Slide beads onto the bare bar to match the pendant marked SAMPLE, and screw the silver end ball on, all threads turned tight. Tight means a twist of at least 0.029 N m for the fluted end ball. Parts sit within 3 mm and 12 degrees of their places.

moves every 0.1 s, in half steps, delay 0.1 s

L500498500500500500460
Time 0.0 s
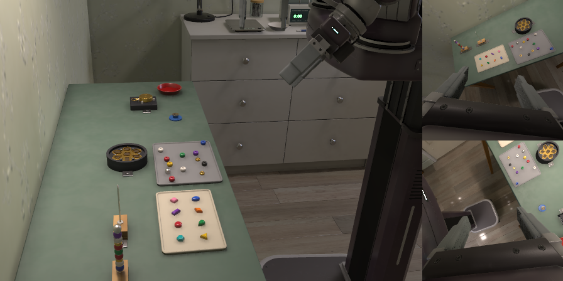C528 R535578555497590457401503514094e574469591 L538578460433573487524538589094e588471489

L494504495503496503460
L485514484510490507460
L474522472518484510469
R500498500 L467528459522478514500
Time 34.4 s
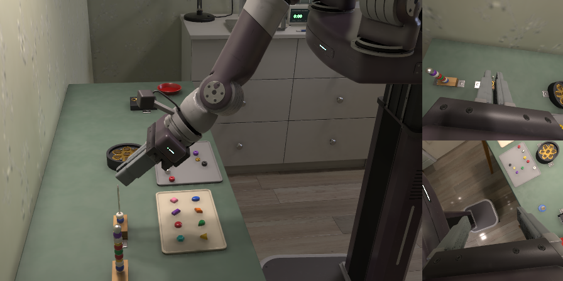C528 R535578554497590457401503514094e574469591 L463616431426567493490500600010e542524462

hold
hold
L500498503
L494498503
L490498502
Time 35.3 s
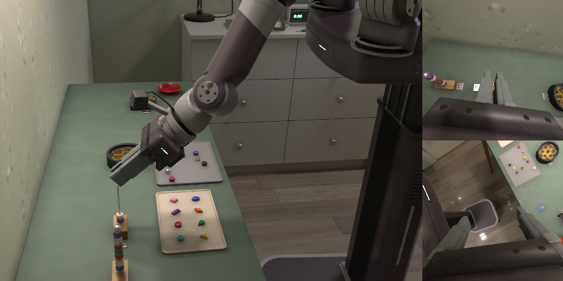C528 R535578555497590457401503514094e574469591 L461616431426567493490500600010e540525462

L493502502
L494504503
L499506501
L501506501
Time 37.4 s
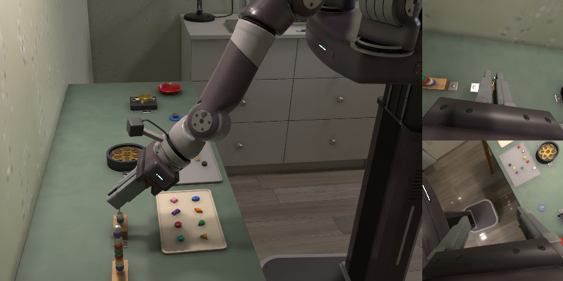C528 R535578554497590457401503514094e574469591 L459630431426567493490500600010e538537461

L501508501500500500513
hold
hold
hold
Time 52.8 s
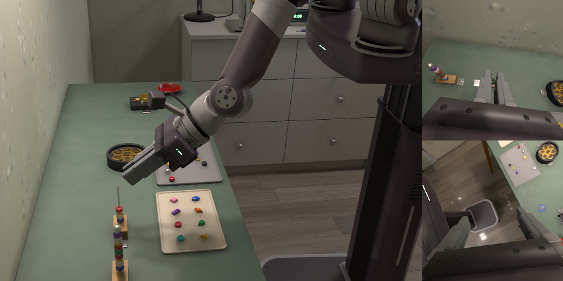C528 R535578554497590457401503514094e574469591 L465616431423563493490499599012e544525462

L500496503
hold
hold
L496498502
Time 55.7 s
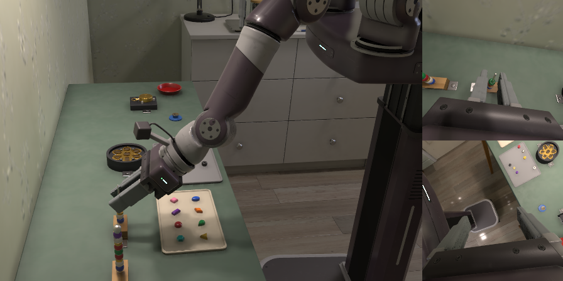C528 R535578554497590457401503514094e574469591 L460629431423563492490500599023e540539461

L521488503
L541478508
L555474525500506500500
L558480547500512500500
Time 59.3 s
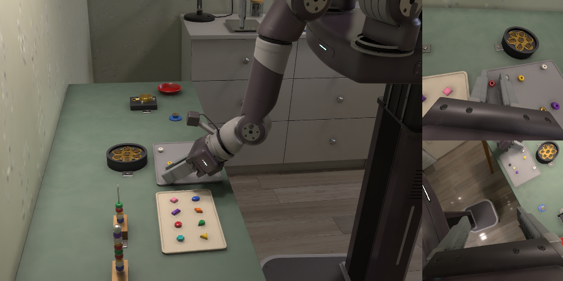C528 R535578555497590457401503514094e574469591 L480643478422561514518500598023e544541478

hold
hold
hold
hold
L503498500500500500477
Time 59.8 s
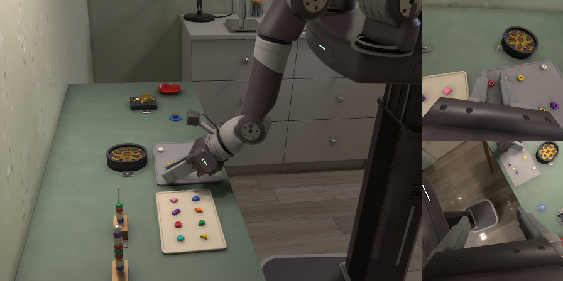C528 R535578555497590457401503514094e574469591 L480643478422561514518500598023e544541478

hold
hold
hold
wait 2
L501476499500498500500
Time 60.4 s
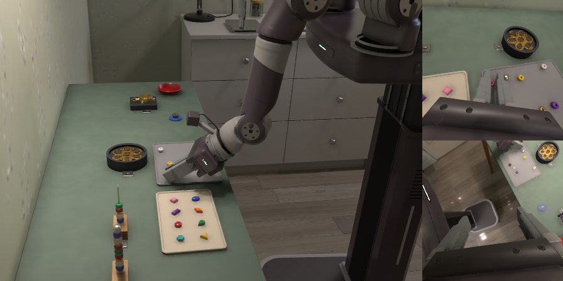C528 R535578555497590457401503514094e574469591 L480643478422561514518500598013e544541478

L500454494500494500500
L495438476500490500500
L489430452500486500500
L484436431500486500500
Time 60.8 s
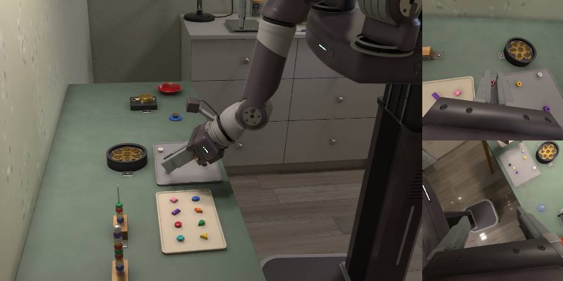C528 R535578555497590457401503514094e574469591 L478630472422562509511500599013e547530478

L479446419500486500500
L476450411499486501500
L478454410499486501500
L478460408500486500500
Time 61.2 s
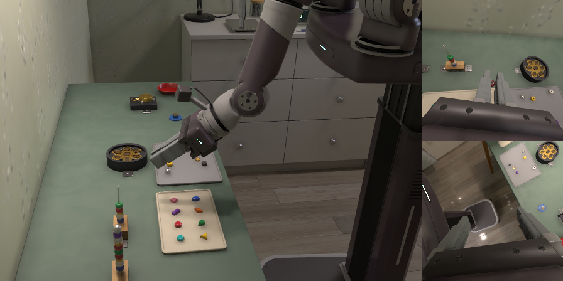C528 R535578555497590457401503514094e574469591 L474620453421561501501500600013e548524471

L477468409500486500500
L474478412499486499500
L470484419497486500500
L468494449
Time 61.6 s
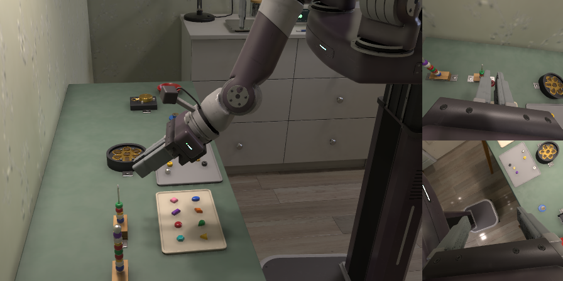C528 R535578555497590457401503514094e574469591 L468615434422562493491500600013e546524464

L469498478
L483500495
L496498502
hold
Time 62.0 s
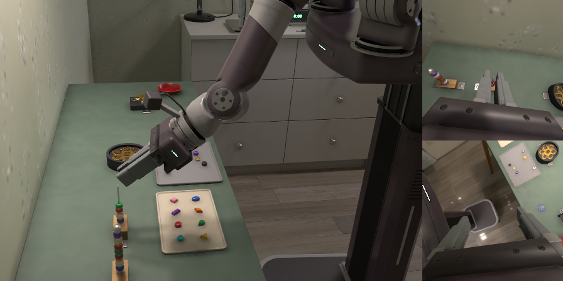C528 R535578554497590457401503514094e574469591 L464615431422562492490500600013e544526462

hold
hold
L497498503
L492498503
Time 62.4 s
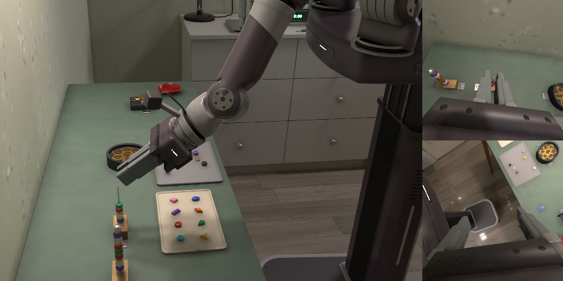C528 R535578554497590457401503514094e574469591 L464615431421561492490500600013e544526462

L492498503
L492498503
L492498503
L492498503
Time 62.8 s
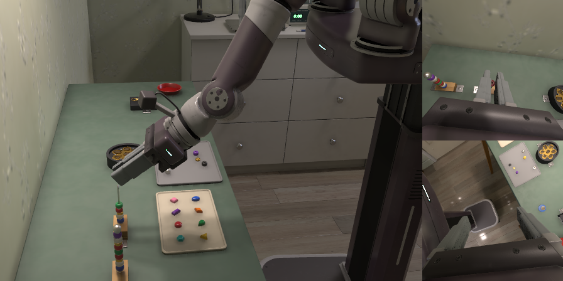C528 R535578555497590457401503514094e574469591 L461615431421561492490500600013e543527463

L492498503
L493502502
L497506503
L500506503
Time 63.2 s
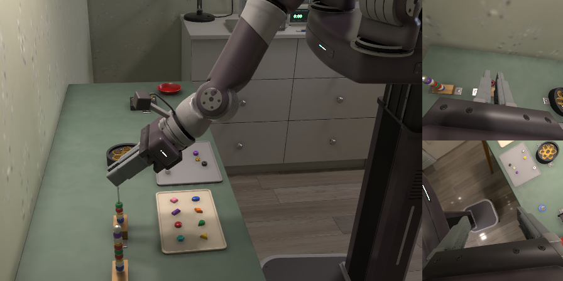C528 R535578555497590457401503514094e574469591 L459616431421561492490500600013e542528463

L501508501
L501508501
hold
hold
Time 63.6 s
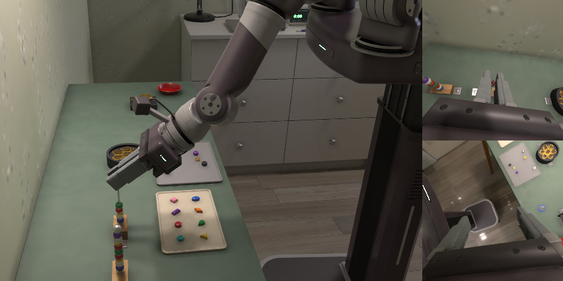C528 R535578554497590457401503514094e574469591 L459618431421561492490500600013e541530463

hold
L503514503
L503528503
L503532500
L503528500
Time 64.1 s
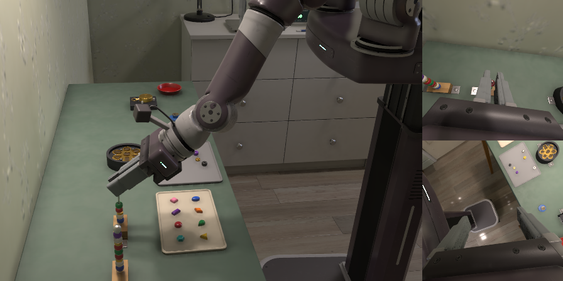C528 R535578555497590457401503514094e574469591 L459623431422561492490500600013e541534462

L503518503
L503508503500498500510
hold
L501498501500500500500
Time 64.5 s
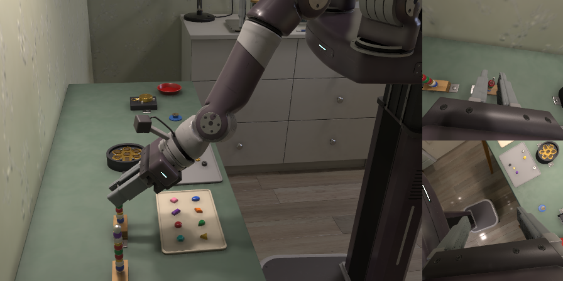C528 R535578554497590457401503514094e574469591 L459626431422561492490500599023e540537462

hold
hold
hold
L523488504
L543478509500502500497
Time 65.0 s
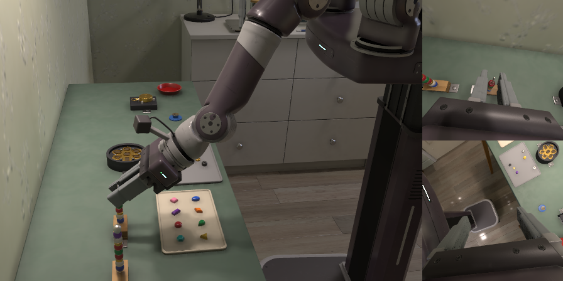C528 R535578554497590457401503514094e574469591 L459626431422561492490500599023e540537462

L555476528500508500500
L562482551501516499500
L556494575500520497500
L547504591500520497500
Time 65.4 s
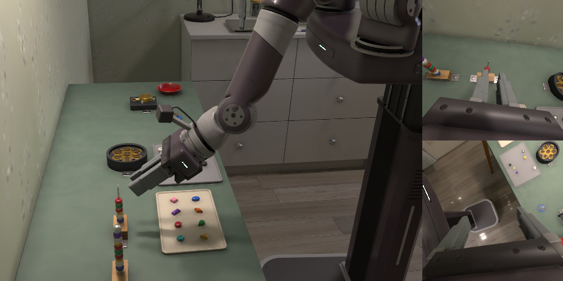C528 R535578554497590457401503514094e574469591 L472622439422562497497500600020e547528464

L543510598500520497500
L543512601500520497500
L542512600501520499500
L543512598501522499500
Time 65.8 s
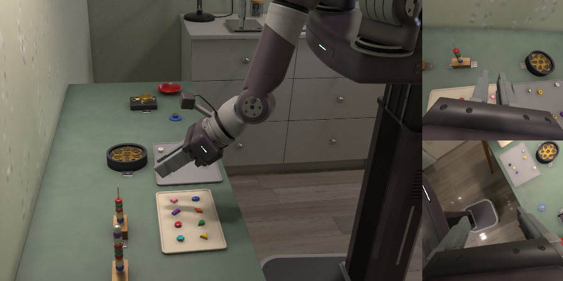C528 R535578555497590457401503514094e574469591 L480625459423564508511501599020e550525472

L545512600501522499500
L545512600501520499500
L543512598500520497500
L543512598500522497500e490498534
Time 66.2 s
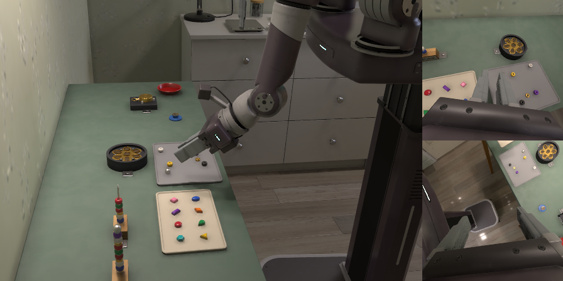C528 R535578555497590457401503514094e574469591 L489628480426565519525500597020e551524480

L539516594501520499500e485504532
L531524582501520499500e487514532
L517530556501516499500e485526519
L504530528500512500500
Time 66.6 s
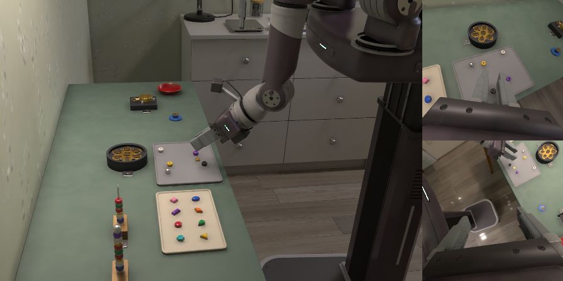C528 R535578555497590457401503514094e574469591 L496633499431566529538500592020e548527486

L499518510
hold
hold
hold
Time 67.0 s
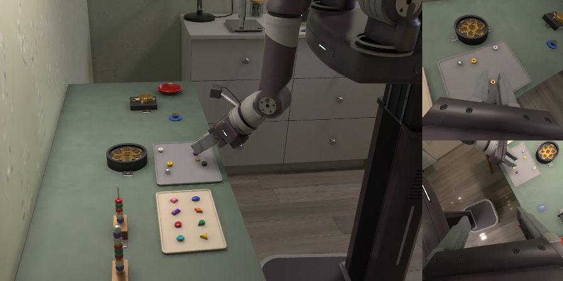C528 R535578555497590457401503514094e574469591 L495636501432566531542500591020e547530486

L498510509
L492522515
L492524512
L496520507
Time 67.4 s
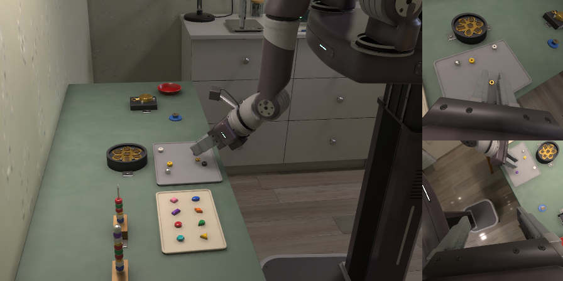C528 R535578555497590457401503514094e574469591 L494639503432566531542500591020e545534487

L500520503
L503518500
L503510500
hold
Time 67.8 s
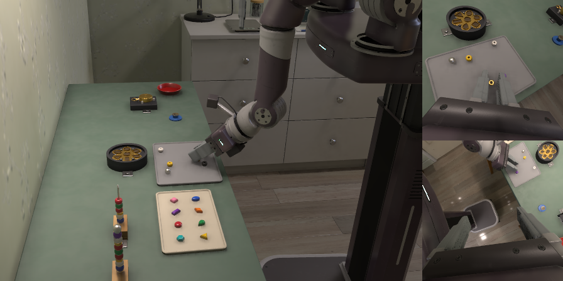C528 R535578555497590457401503514094e574469591 L494644503432566531542500591020e544537488

hold
L501498501
L501498501500500500480
hold
hold
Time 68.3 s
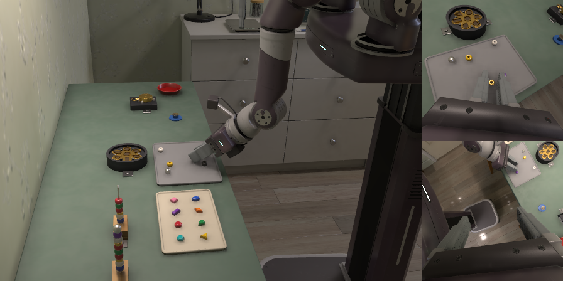C528 R535578555497590457401503514094e574469591 L494643503431566531542500591010e544537488

hold
hold
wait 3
L501500499
hold
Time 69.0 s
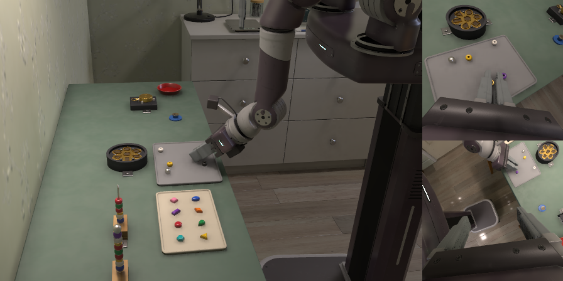C528 R535578555497590457401503514094e574469591 L494643503431566531542500591010e544537488

hold
hold
L500476497499496499500
L497454489499490499500
L488440468500486500500
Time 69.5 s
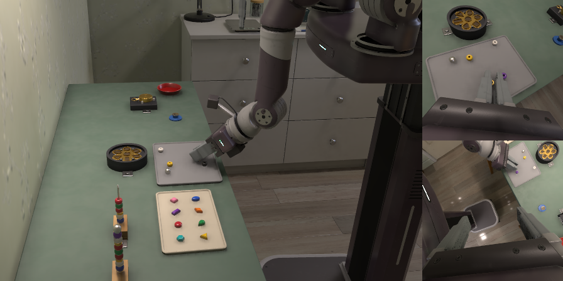C528 R535578555497590457401503514094e574469591 L493640502431566530540500592010e545532488

L479438443501482501500
L472448424500480500500
L467458411500480500500
L465464407500482500500
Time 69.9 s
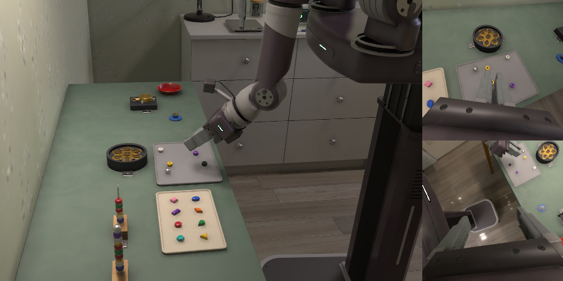C528 R535578555497590457401503514094e574469591 L489628489428566520527500596010e548523482

L464464406500482500500
L465464404499480499500
L467468405499480499500
L465472404499480501500
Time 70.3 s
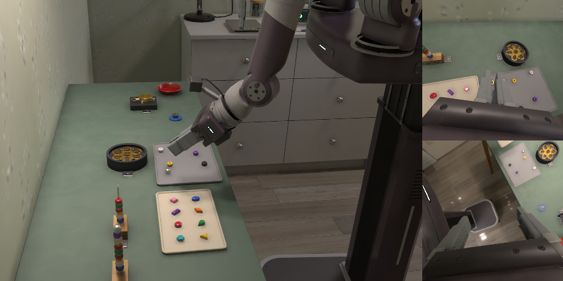C528 R535578555497590457401503514094e574469591 L481621468426566511514499599010e548519474

L465476401499480501500
L467480403500480500500
L464484403497480500500
L463488407497482500500
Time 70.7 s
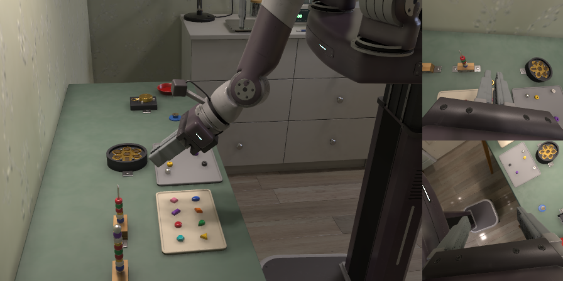C528 R535578555497590457401503514094e574469591 L474617446425566500500499600010e547520466

L462490420499484501500
L462494447500488500500
L463500475
L478500494
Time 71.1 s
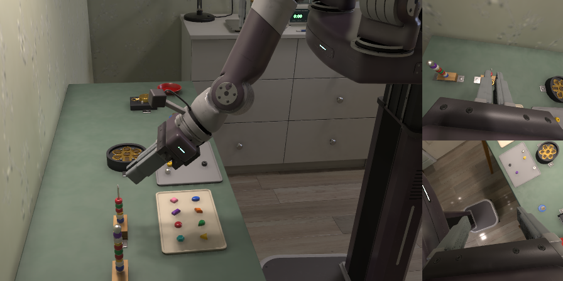C528 R535578554497590457401503514094e574469591 L467616432426566493490499600010e544522462

hold
L502498504499500501500
hold
hold
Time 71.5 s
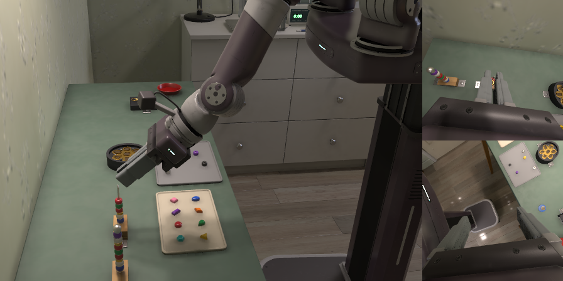C528 R535578555497590457401503514094e574469591 L464616431425566492490500599010e542524462

hold
hold
hold
L502496504
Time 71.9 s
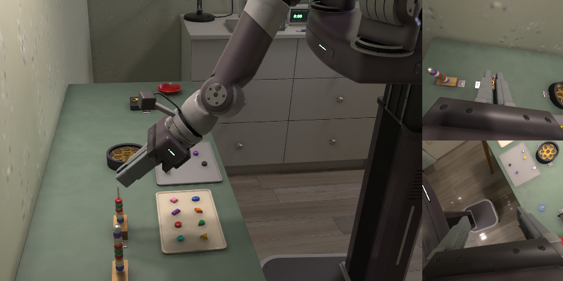C528 R535578554497590457401503514094e574469591 L464616431425566492490500599010e542524462

hold
hold
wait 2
L497498503
L492498503
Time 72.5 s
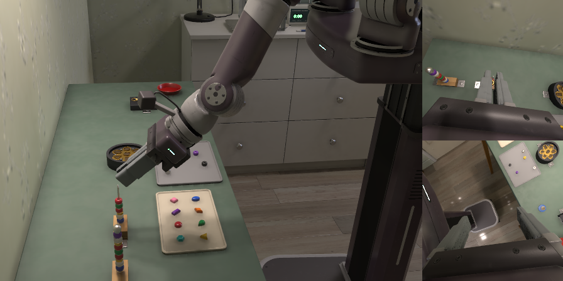C528 R535578554497590457401503514094e574469591 L463616431425566492490500599010e542524462

L490498502
L490496502
L492496503
L494498503
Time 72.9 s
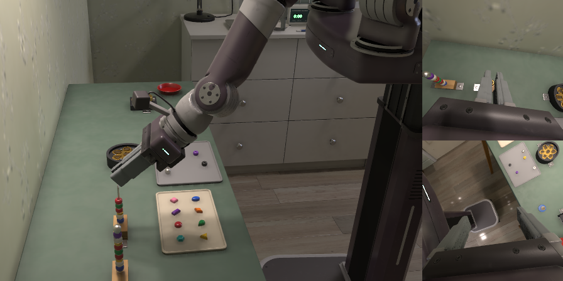C528 R535578554497590457401503514094e574469591 L461616431425566492490500599010e540525462

L494502503
L496504502
L499506501
L500506503
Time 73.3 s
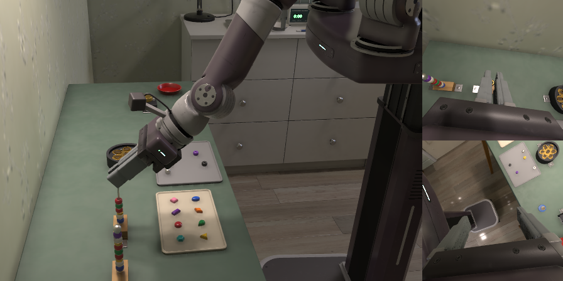C528 R535578555497590457401503514094e574469591 L460617431425566492490500599010e540526462

L503508503
L503506503
hold
hold
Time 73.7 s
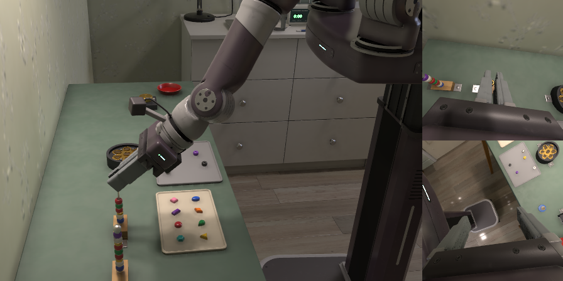C528 R535578555497590457401503514094e574469591 L460619431425566492490500599010e539528462

L501496501
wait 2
L501508501
L501520501
L501522501
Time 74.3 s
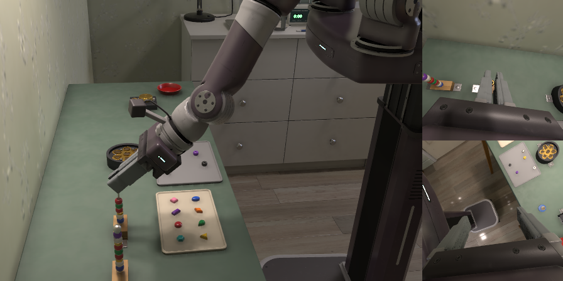C528 R535578555497590457401503514094e574469591 L459621431425566492490500599010e539530462

L503516503
L503510503
L501506501500500500513
hold
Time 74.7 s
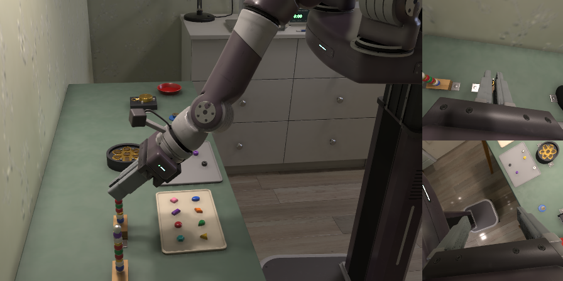C528 R535578555497590457401503514094e574469591 L459625431425566492490500599023e539533461

hold
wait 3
L523486504
L544478510500502500500
L551478536500508503500
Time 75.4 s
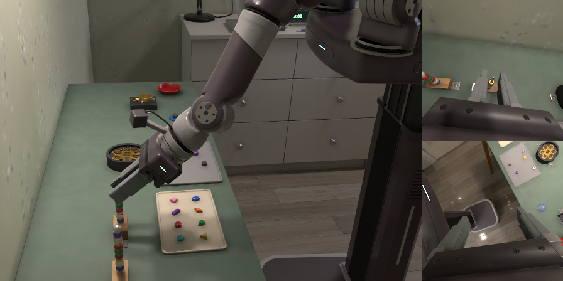C528 R535578554497590457401503514094e574469591 L462623432425566492490500599023e541529462

L549484563500512503500
L531496588500514503500
L517508604500514503500
L510514611500516503500
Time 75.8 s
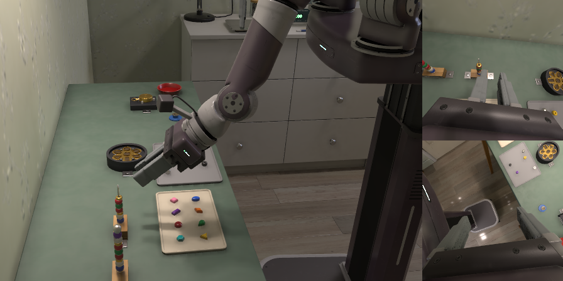C528 R535578554497590457401503514094e574469591 L470621446424564499498500600023e545525469

L509514610502516504500
L510514609502514504500
L511512607500514503500
L511512610500516503500
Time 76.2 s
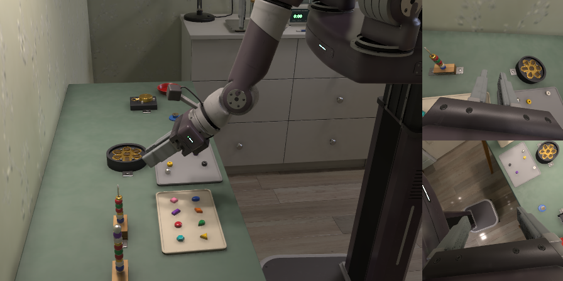C528 R535578555497590457401503514094e574469591 L472625470422563507509500600023e544526480

L510512609502514504500
L511514610502514504500
L510514606502516504500
L507516600503516503500
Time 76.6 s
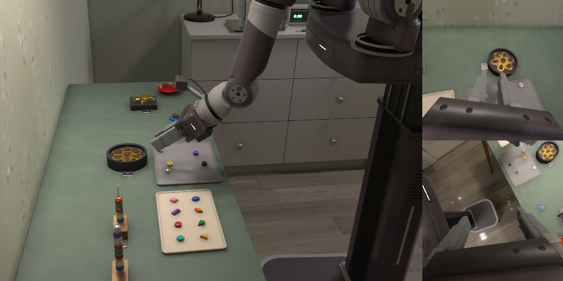C528 R535578555497590457401503514094e574469591 L473628494422561515519500598023e543529492

L505522590501514501500
L499528561500512503500
L494532530500508503500
L496520510501504501500
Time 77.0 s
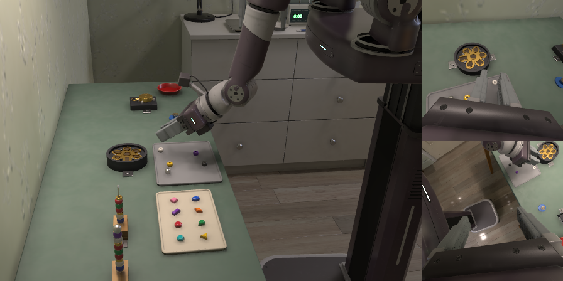C528 R535578555497590457401503514094e574469591 L473634510423559522528501596023e541535498

hold
L501498499
hold
hold
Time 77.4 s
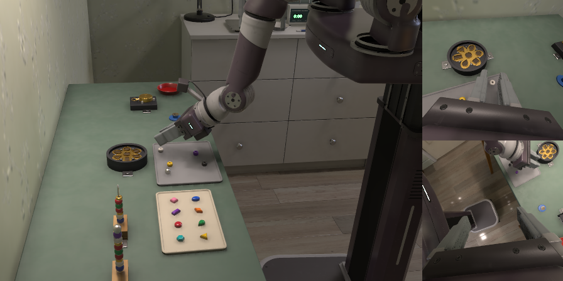C528 R535578555497590457401503514094e574469591 L472636510423559523529500596023e540536498

L499502501
L496506504
L497506506
L497506506
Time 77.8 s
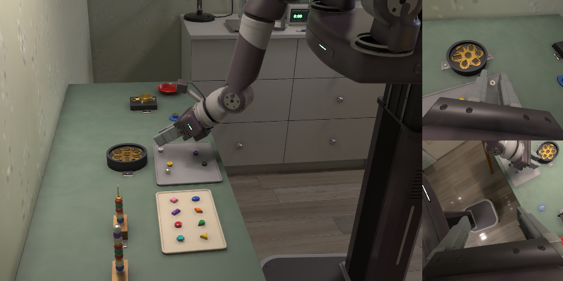C528 R535578555497590457401503514094e574469591 L471637511423559524529500596023e540538499

L497506503
L497506503
L497506503
L500508503
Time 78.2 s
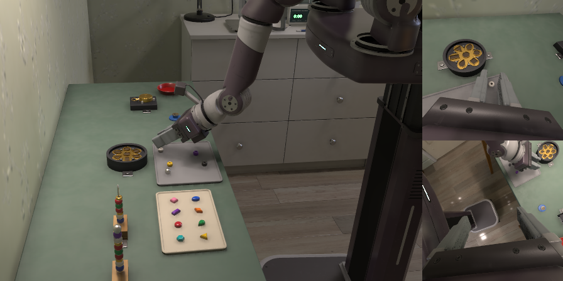C528 R535578555497590457401503514094e574469591 L470639512423559524529500596023e539540499

L500508503
L499506501
L501508501
L503508500
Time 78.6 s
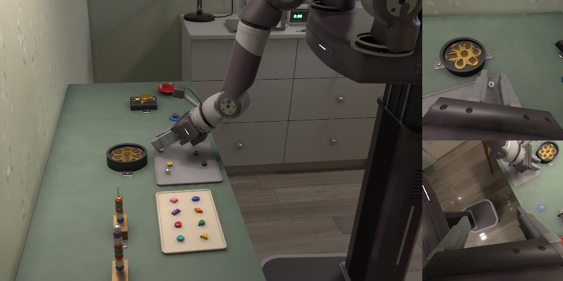C528 R535578555497590457401503514094e574469591 L470641512423559523529500596023e539542499

L501508501
L501508501
L503508500
L503508500
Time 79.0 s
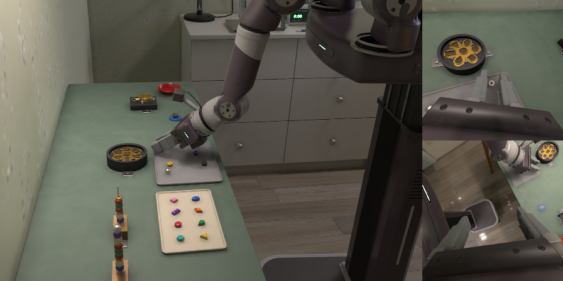C528 R535578555497590457401503514094e574469591 L470643512423559523529500596023e538544499

L503498500
hold
hold
hold
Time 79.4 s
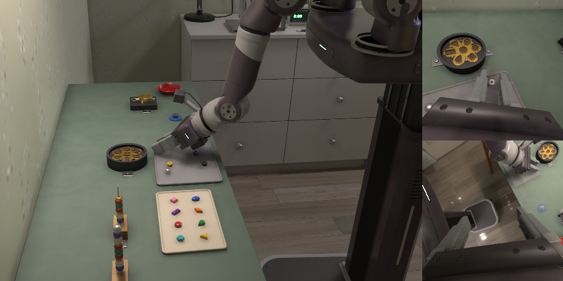C528 R535578555497590457401503514094e574469591 L470643512423559523529500596023e538544499

hold
hold
L501498501500500500477
hold
hold
